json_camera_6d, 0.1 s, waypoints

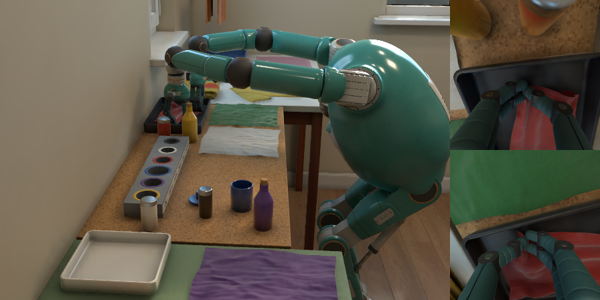R -99 -162 2134, 0 93 37, -28 35 -89, 0, tips 0 -4 145, 12 9 147, -12 8 147. L -165 -92 1957, -1 93 38, -97 -10 22, 0, tips 0 7 146, 12 -4 147, -12 -6 147. Base. Camera 663, 0 -93 -37
{"right": {"position": [-0.099, -0.162, 2.134], "rotation": [0.959, 0.106, -0.262, -0.283, 0.354, -0.892], "gripper": 0.000, "thumb": [0.000, -0.004, 0.145], "index": [0.012, 0.009, 0.147], "middle": [-0.012, 0.008, 0.147]}, "left": {"position": [-0.165, -0.092, 1.957], "rotation": [-0.246, 0.364, -0.898, -0.969, -0.100, 0.225], "gripper": 0.000, "thumb": [0.000, 0.007, 0.146], "index": [0.012, -0.004, 0.147], "middle": [-0.012, -0.006, 0.147]}, "base": [0.000, 0.000, 0.000]}

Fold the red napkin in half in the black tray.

{"right": {"position": [-0.099, -0.159, 2.138], "rotation": [0.960, 0.100, -0.260, -0.279, 0.361, -0.890], "gripper": 0.000, "thumb": [0.000, 0.008, 0.139], "index": [0.012, -0.002, 0.143], "middle": [-0.012, -0.004, 0.142]}, "left": {"position": [-0.167, -0.086, 1.957], "rotation": [-0.236, 0.361, -0.902, -0.972, -0.093, 0.217], "gripper": 0.001, "thumb": [0.000, -0.009, 0.139], "index": [0.012, 0.007, 0.142], "middle": [-0.012, 0.005, 0.142]}, "base": [0.000, 0.000, 0.000]}
